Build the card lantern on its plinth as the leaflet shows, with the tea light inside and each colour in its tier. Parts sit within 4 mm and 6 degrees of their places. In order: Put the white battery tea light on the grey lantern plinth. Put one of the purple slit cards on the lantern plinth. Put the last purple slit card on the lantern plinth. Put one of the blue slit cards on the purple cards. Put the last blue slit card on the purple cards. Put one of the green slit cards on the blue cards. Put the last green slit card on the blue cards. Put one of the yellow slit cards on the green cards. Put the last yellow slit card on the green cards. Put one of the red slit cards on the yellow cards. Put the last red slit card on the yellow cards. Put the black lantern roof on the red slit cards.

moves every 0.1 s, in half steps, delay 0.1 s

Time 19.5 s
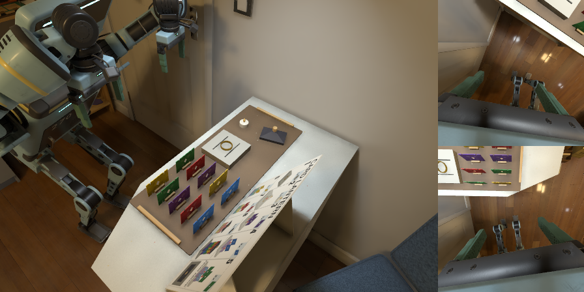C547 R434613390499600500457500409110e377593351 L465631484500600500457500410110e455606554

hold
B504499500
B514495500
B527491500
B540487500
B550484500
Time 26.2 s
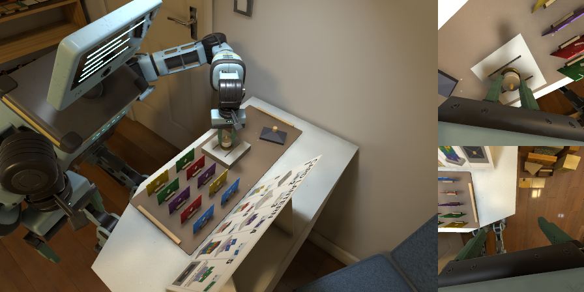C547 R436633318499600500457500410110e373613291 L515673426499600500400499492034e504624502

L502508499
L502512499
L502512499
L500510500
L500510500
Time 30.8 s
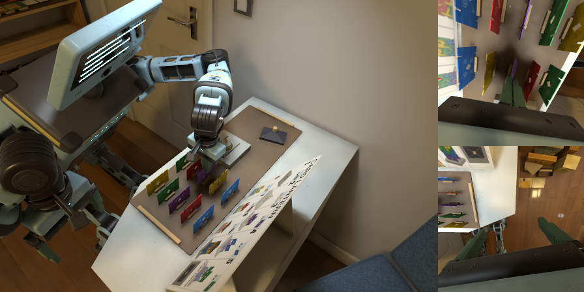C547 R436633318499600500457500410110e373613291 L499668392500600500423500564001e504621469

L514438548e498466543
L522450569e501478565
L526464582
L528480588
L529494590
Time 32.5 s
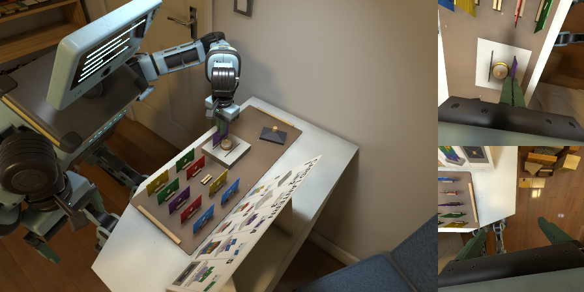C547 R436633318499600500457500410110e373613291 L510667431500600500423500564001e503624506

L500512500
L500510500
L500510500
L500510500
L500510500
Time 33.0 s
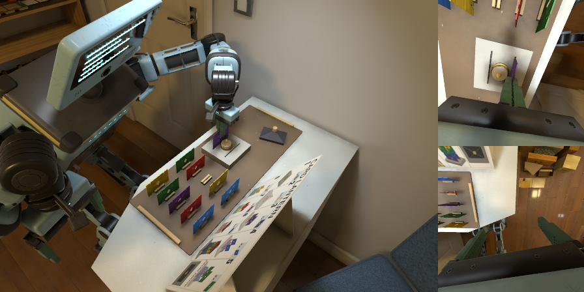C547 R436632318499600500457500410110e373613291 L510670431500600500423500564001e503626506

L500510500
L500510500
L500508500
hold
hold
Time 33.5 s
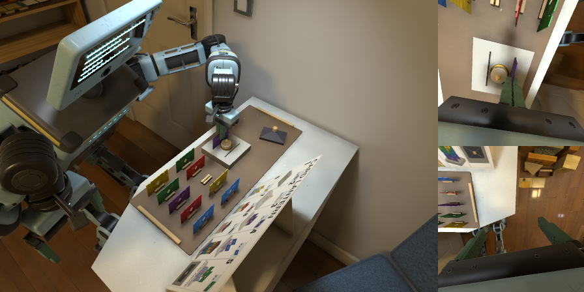C547 R436632318499600500457500410110e373613291 L510672431500600500423500564001e503627506

L500502500501500502516
hold
hold
hold
L500486500
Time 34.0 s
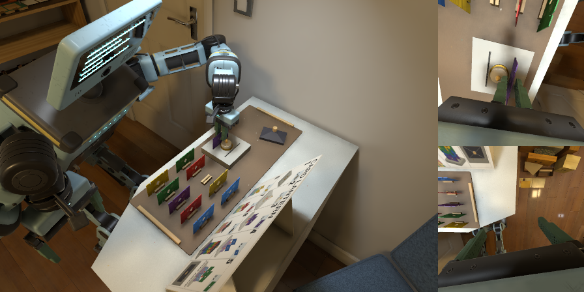C547 R436633318499600500457500410110e373613291 L510672431499600500423499564017e503627506

L499462498
L493446486e498468482
L481442464
L468452439502500499500
L457470418
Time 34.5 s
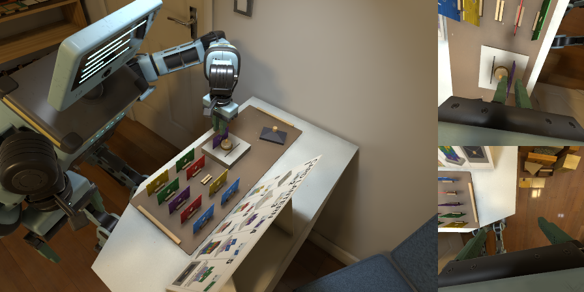C547 R436632318499600500457500410110e373614291 L508660425499600500423499563017e503621502

L451490407e504478412
L450502403e498482403
L452510404e495490405
L452518404e490498404
L452520404e484500406
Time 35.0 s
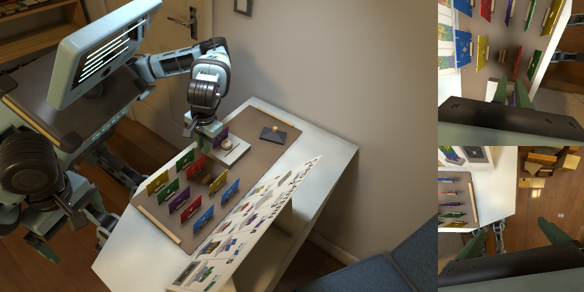C547 R436632318499600500457500410110e373613291 L493660397500600501423499564017e503616471

L450522405e478502406
L451522407
L454524410
L461522424
L470516443
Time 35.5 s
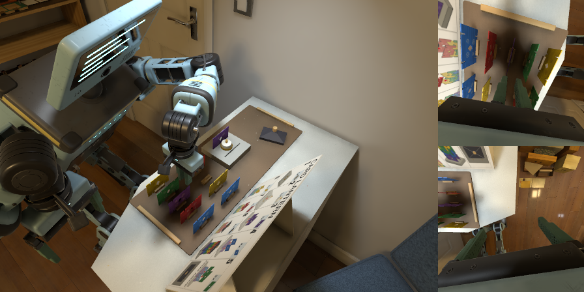C547 R436633318499600500457500410110e373613291 L481666372499600501423499563017e496618446

L484508465
L493502486
hold
L500500500
hold
L500510500e502500506
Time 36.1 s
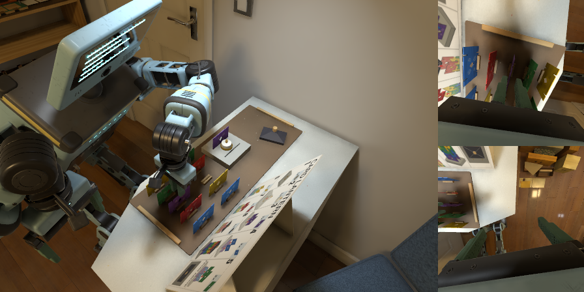C547 R436632318499600500457500410110e373613291 L479667367500600501423499563017e494619442

L500528500e503506503
L500538500497500499500
L500538500
L500526500
L500512500
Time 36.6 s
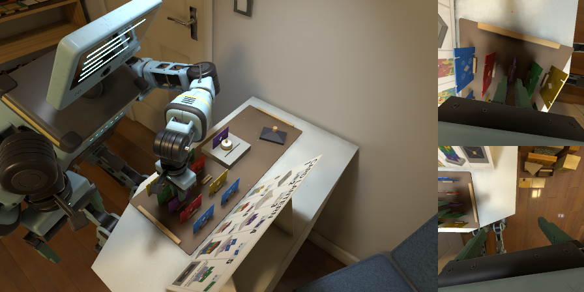C547 R436633318499600500457500410110e373613291 L479675367500600500423500564017e495622443

hold
hold
L500500500500500500483
hold
hold
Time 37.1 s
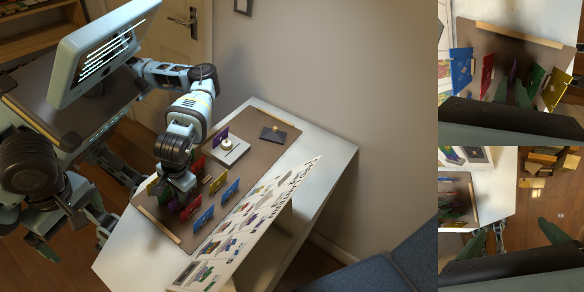C547 R436633318499600500457500410110e373613291 L479676367500600500423500564009e495622443

hold
L500490500
L500472500
L506456506
L517450519
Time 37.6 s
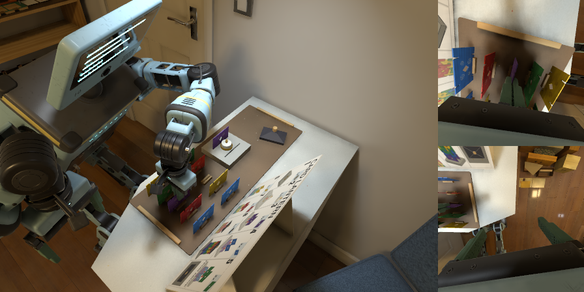C547 R436633318499600500457500410110e373613291 L479672367500600499423500564001e495620443

L533454541e515474543
L549466563e525478566
L563480580
L568490587
L567498585
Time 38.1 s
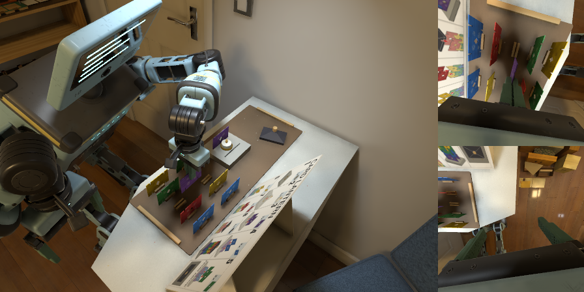C547 R436633318499600500457500410110e373613291 L489663381500600499423501564001e500616457

L569504584e521510586
L570508586e515506586
L568508587
L567510583
L566512581
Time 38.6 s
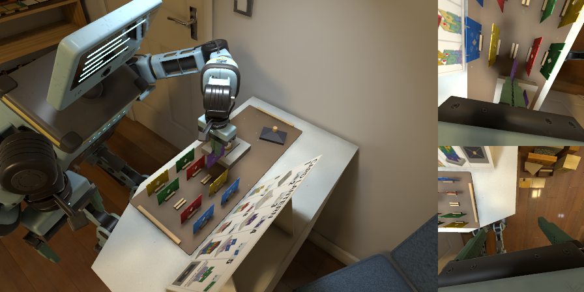C547 R436632318499600500457500410110e373613291 L510664407500600499423501564001e506621486

L556512570
L540510550e497508546
L523506530e496500527
L511500513
L503500503
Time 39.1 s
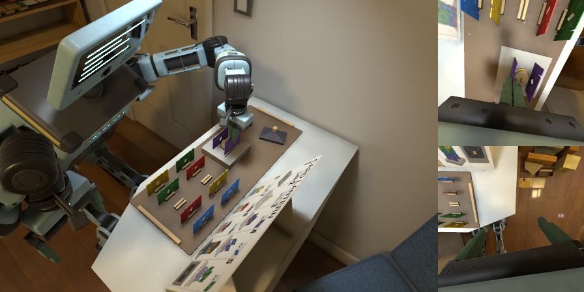C547 R436633318499600500457500410110e373613291 L521666421500600499423500564001e505623496

hold
hold
L500502500
L499506498
L497510499
L498512501
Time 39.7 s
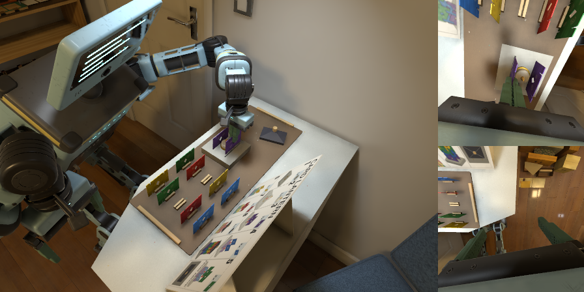C547 R436632318499600500457500410110e373613291 L521667422500600500423500564001e505624496

L500512500
L500510500
L500510500501502502500
L500510500
L500512500500500500500
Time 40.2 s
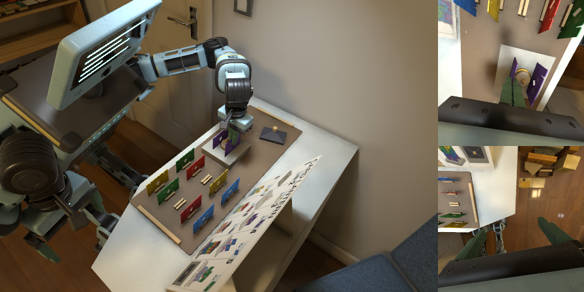C547 R436632318499600500457500410110e373613291 L521670422499600500423500564001e505625496

L500510500
L500508500
hold
hold
L500502500500500500516
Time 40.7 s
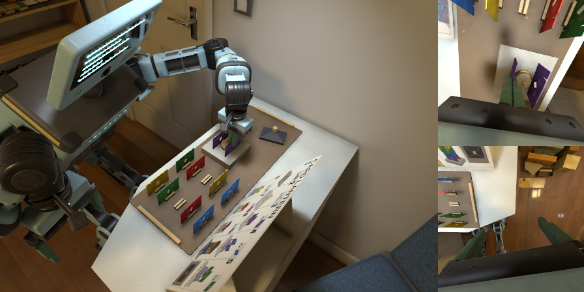C547 R436632318499600500457500410110e373613291 L521672422500600500423500564001e506626496

hold
hold
hold
L500490500
L499466498
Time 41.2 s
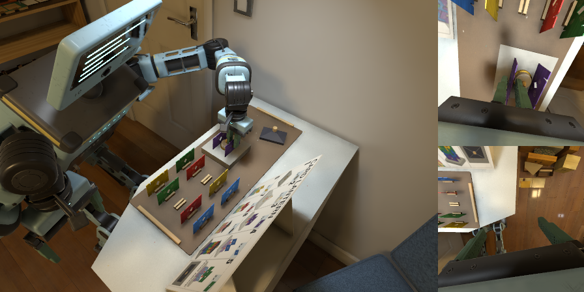C547 R436633318499600500457500410110e373613291 L521672422500600500423500564017e506626496

L499448485
L496448463e498470458
L495460436e499470435
L493480412e498480410
L492498397e496492396
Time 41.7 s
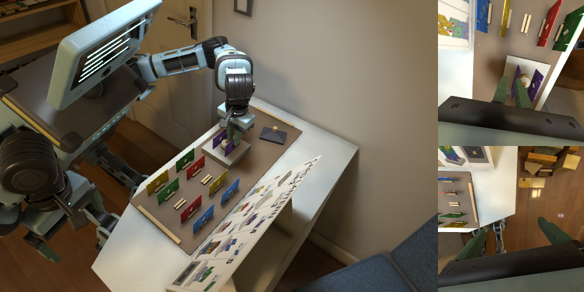C547 R436632318499600500457500410110e373613291 L520660411500600500423500564017e505620488

L491514395e490500398
L492520397
L493526401
L493526413
L494520434
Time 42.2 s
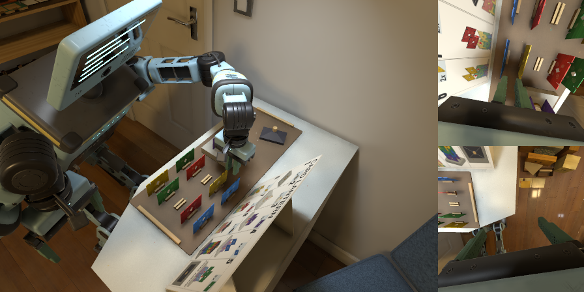C547 R436632318499600500457500410110e373613291 L518665383499600500423499564017e502620460

L498514458499500498500
L500506481
hold
hold
hold
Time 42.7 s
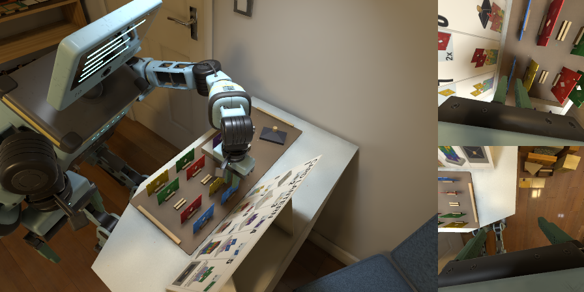C547 R436632318499600500457500410110e373613291 L518667376500600500423500564017e499623449

L499520503
L499538503e506512506
L499542503
L499532503
L499520503
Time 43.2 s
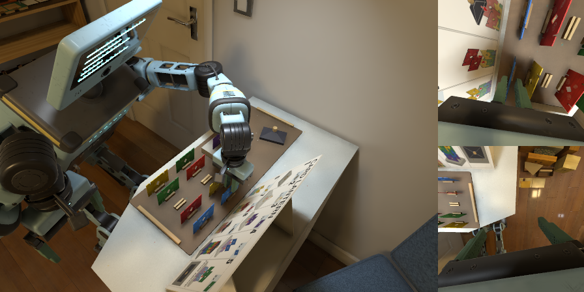C547 R436633318499600500457500410110e373613291 L517675376500600500423500564017e500626451

L500506500500498500500
hold
L500500500500500500483
hold
hold
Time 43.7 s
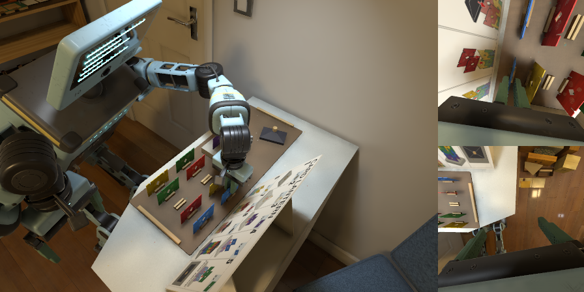C547 R436633318499600500457500410110e373613291 L518676376500600500423500563005e500626451

hold
L500496500
L500480500
L500464500500498500500
L499458504500488500500
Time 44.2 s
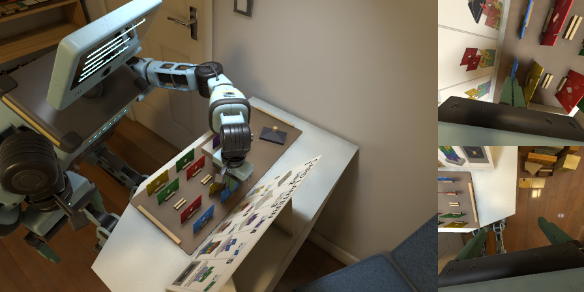C547 R436633318499600500457500410110e373613291 L518673376500600500423500563001e500625451

L500460513500476500500
L502462525500468500500
L503462533500464500500e505472528
L502464537500464500500
L503468539500464500500
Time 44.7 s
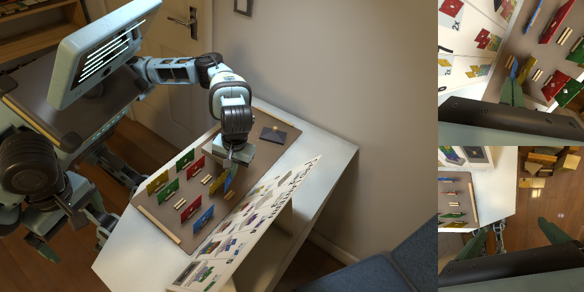C547 R436633318499600500457500410110e373613291 L518661383501600500407501538001e501618457

L502472544501464502500
L503474546501462502500
L503476546500462500500
L503480546500464500500
L502482548500464500500e503482546
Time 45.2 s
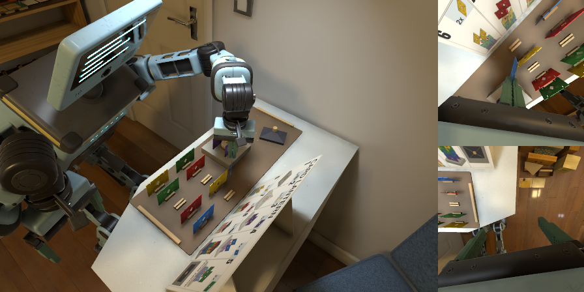C547 R436632318499600500457500410110e373613291 L518655394500600500400500506001e502615467

L502486550503464501500
L502486550501464502500
L504490549500464500500
L503492552500464500500
L503496552501464502500
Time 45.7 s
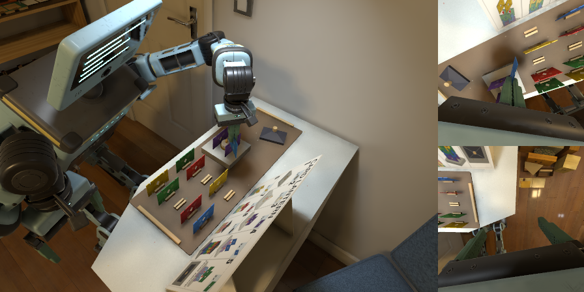C547 R436633318499600500457500410110e373613291 L519651409500600500405500469001e503612483

L503498552501462502500
L503500552500462500500e494492551
L503502552500464500500
L502504550500464500500
L504508547502466499500
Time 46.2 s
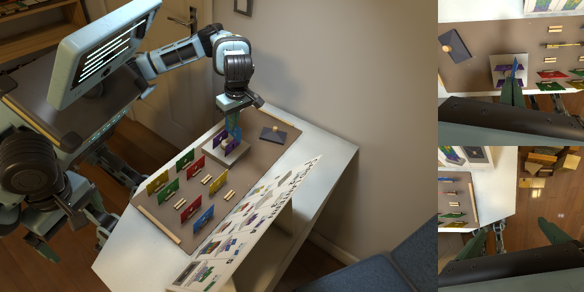C547 R436632318499600500457500410110e373613291 L520651424500600500422500437001e502612497

L505508545500468500500
L501506534501474502500
L500506523501482502500
hold
L501500504
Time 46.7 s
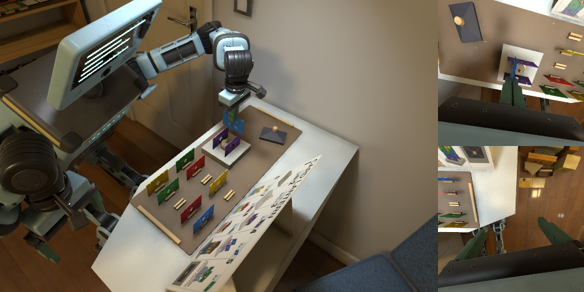C547 R436633318499600500457500410110e373613291 L520653432500600500436500423001e501613504

hold
L500500500
hold
L497506499
L497510499501500497500
L498510501
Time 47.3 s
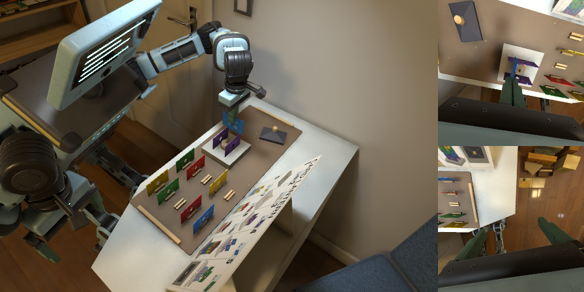C547 R436633318499600500457500410110e373613291 L520654432500600500436500423001e501614504

L500510500
L500510500
L500512500
L500512500
L500510500
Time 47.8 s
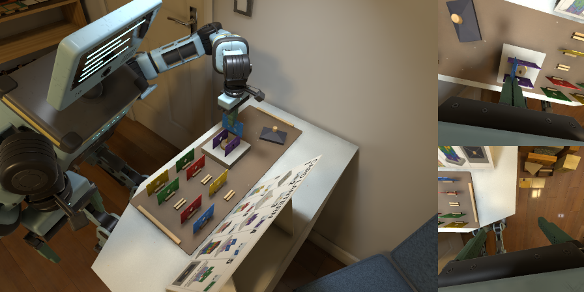C547 R436632318499600500457500410110e373613291 L520657432501600501436501423001e501615505

L500510500
L500510500
L500510500
L500510500
L501512502
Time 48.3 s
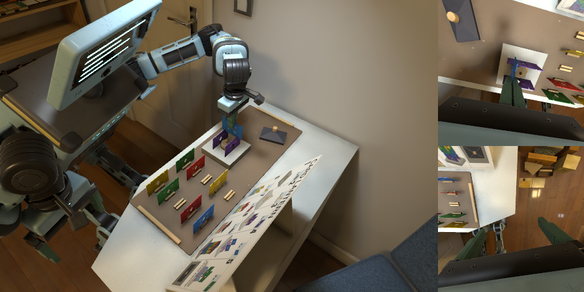C547 R436632318499600500457500410110e373613291 L519660432501600501436501423001e501616505

L501512502
L500510500e499498503
L499508498
L499504498
L500504500
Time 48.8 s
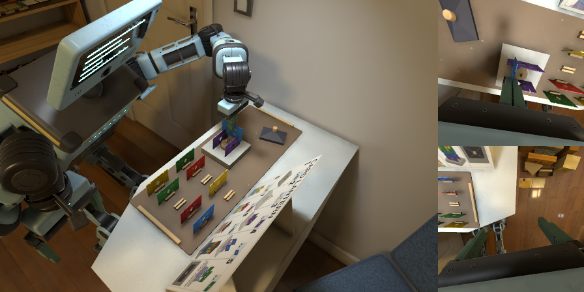C547 R436632318499600500457500410110e373613291 L520662432501600501436501423001e501617505

hold
hold
L500502500498500501516
hold
L500502500500500500500
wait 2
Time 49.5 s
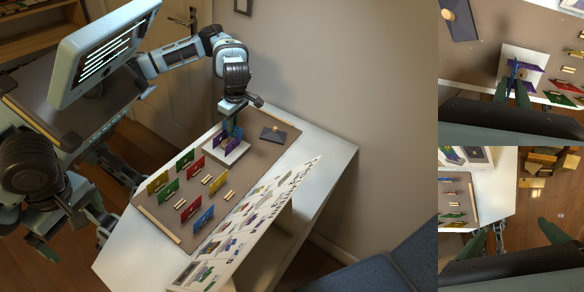C547 R436633318499600500457500410110e373613291 L520662432500600500436500423017e501617506

Le506518498
Le511538496
Le511540496
Le511538494
Le507538491
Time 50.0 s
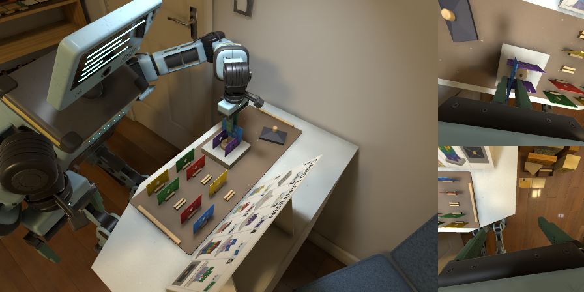C547 R436632318499600500457500410110e373613291 L520662432500600500436500423017e504625505

Le509536489
L500494500500502500500e506524492
L500476500500504500500e502500493
L498456494500510500500e500478487
L494444483500520500500e502468474
